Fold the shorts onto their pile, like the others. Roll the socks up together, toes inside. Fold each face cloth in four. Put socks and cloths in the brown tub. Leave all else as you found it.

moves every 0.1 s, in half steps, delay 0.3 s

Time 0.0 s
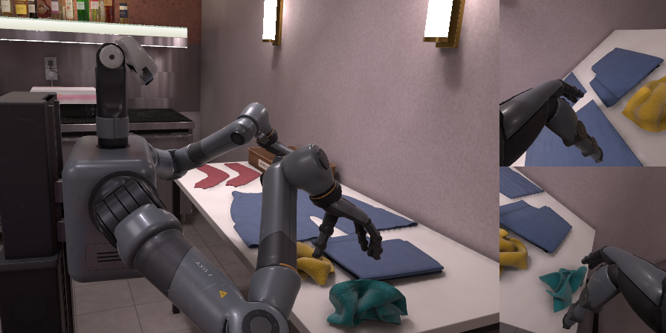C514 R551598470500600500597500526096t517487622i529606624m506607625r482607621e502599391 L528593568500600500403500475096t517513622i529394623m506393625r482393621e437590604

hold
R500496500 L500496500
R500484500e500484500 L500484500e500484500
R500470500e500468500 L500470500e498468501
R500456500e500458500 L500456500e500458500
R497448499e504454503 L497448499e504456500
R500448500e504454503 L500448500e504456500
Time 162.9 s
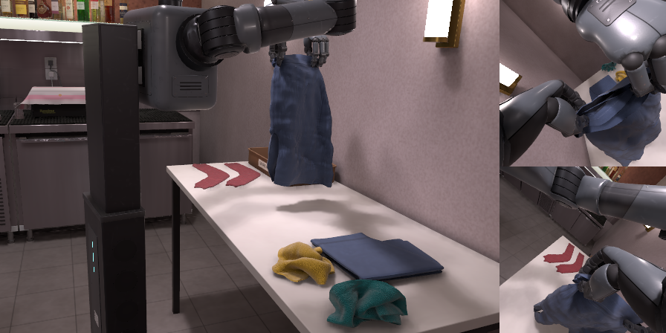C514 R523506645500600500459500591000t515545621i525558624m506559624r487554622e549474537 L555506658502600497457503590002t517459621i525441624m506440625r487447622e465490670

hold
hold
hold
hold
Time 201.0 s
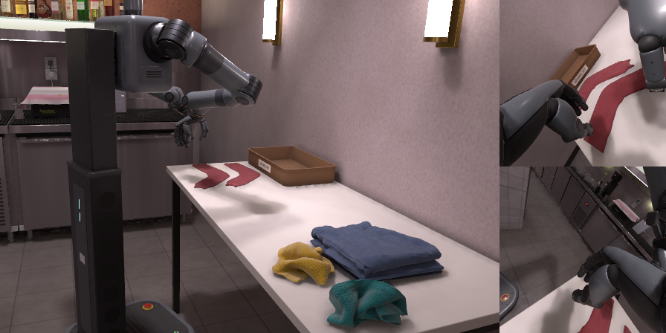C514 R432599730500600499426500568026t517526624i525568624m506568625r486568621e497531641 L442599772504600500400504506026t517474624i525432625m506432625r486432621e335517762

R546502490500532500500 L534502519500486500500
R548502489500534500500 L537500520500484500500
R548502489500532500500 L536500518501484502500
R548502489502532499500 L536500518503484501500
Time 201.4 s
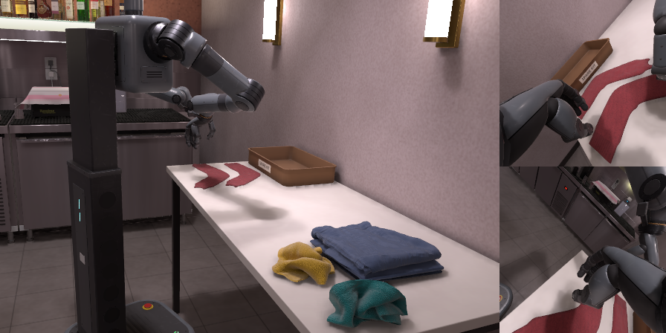C514 R443599728500600500445500584026t517526624i525568624m506568625r486568621e498535630 L450599775503600500400503495026t517474624i525432625m506432625r486432621e340524761

R548502489502534499500 L536500518502484499500
R548500489500534500500 L534502519500486500500
R548500489500532500500 L534502519500486500500
R546502490500532500500 L536500518500484500500
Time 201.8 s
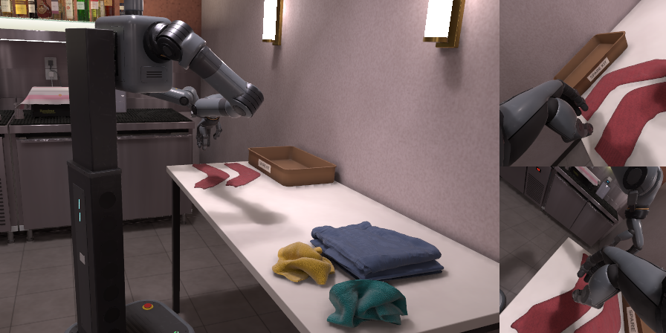C514 R454599726500600501468499595026t517526624i525568624m506568625r486568621e497538621 L458599780502600500401502483026t517474624i525432625m506432625r486432621e347531761

R548502489499532498500 L536500518500484500500
R550502488501532497500 L536500518502486499500
R548502489502532499500 L536502518502486499500
R546502490500534500500 L536500518500484500500
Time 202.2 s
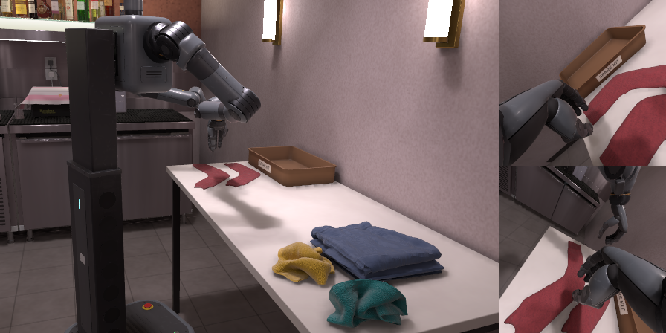C514 R464599723499600501493499600026t517526624i525568624m506568625r486568621e494541613 L466599784502600500404502472026t517474624i525432625m506432625r486432621e354535760

R546500490500534500500 L536500518500484500500
R548500489500532500500 L536502518500484500500t500499500r500501500
R548500489500532500500e493506490 L536500518500484500500m500501500
R544502489501530497500e492506493 L533500517501486502500
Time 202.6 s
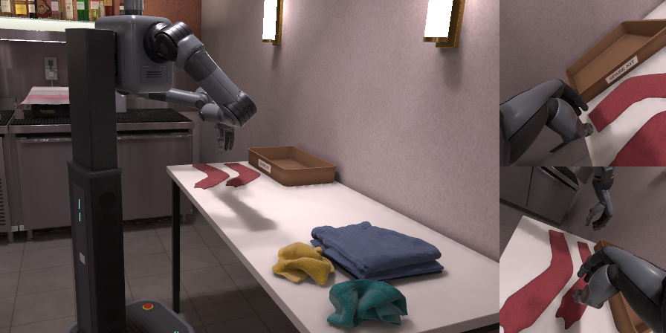C514 R475599721500600501518499598026t517526624i525568624m506568625r486568621e491544608 L474600788502600500408502461026t517474624i525432625m506432625r486432621e363539758

R528500493501520497500 L521500510
R508500498 L506500504502498499500
hold
L497500499
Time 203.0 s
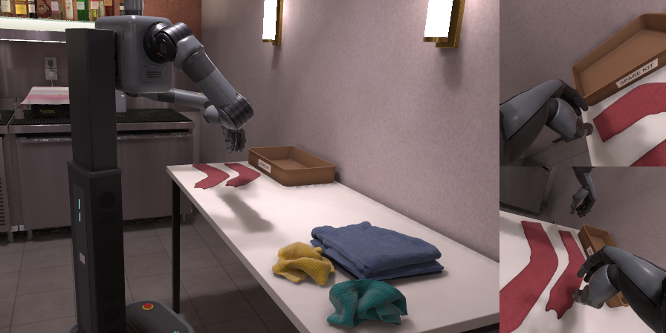C514 R486600719501600502541498591026t517526624i525568624m506568625r486568621e489546606 L481600792501600500413501451024t517474624i525432625m506433625r486433621e373540757

hold
hold
hold
L501502502
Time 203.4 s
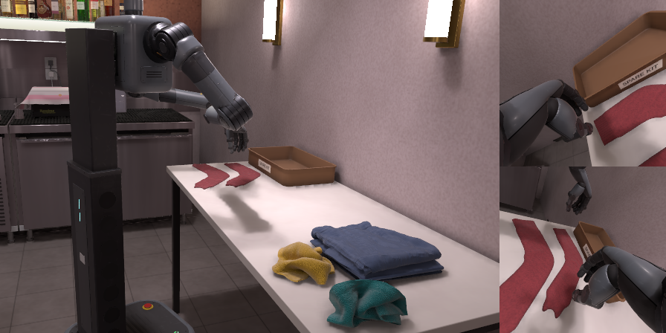C514 R487600718501600502544498590026t517526624i525568624m506568625r486568621e488546606 L482600792502600501413502450024t517473624i525432625m506433625r486433621e374541757

hold
L498500501
hold
hold
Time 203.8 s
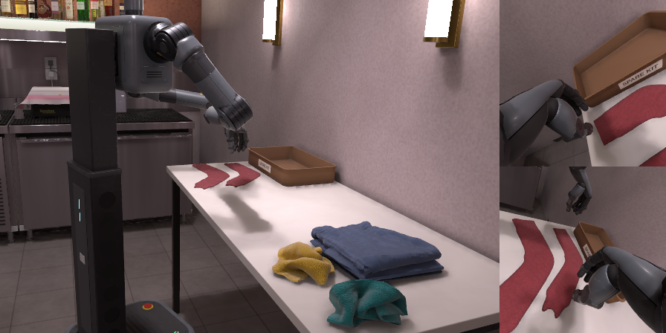C514 R487600718501600502544498590026t517526624i525568624m506568625r486568621e488546606 L482600792502600501413502450024t517473624i525432625m506433625r486433621e374541757

R500504500 L500502500
R500514500e500514500 L500514500e501512502
R500528500e502530499 L499528498e501528502
R500542500e500540500 L500542500e500540500
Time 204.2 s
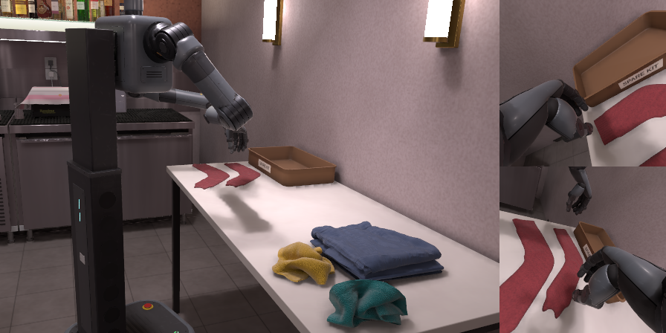C514 R487600718501600502544498590026t517526624i525568624m506568625r486568621e488546606 L482600793502600501413502450024t517473624i525432625m506433625r486433621e374541757

R500550500e498544501 L500552500e503544496
R500550500e498544501 L502550499e503544496
R500542500e500542500 L500542500e502542499
R500538500e500540500 L500536500e500540500
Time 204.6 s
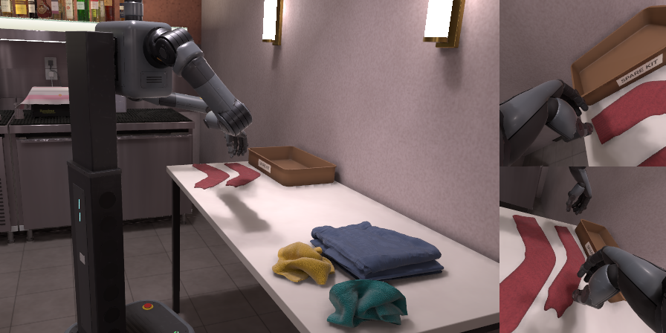C514 R487604718501600502544498590026t517526624i525568624m506568625r486568621e488551606 L482604792502600501413502450024t517473624i525432625m506433625r486433621e374546757

R500536500e500540500 L499538498e498540501
R500540500e500540500 L500540500e500540500
R500540500e500540500 L500540500e500540500
R500540500e500540500 L500540500e500540500
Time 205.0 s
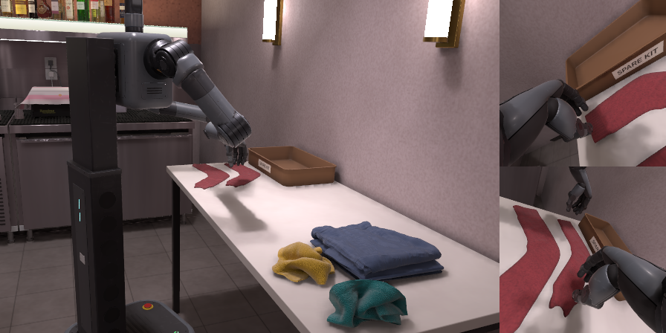C514 R487615718501600502544498590026t517526624i525568624m506568625r486568621e488561606 L482615793502600501413502450024t517473624i525432625m506433625r486433621e374555756

R500538500e502540499 L500538500e498540501
R499528498e504538500 L498528501e497538504
R500514500e504524500 L500514500e497524504
hold
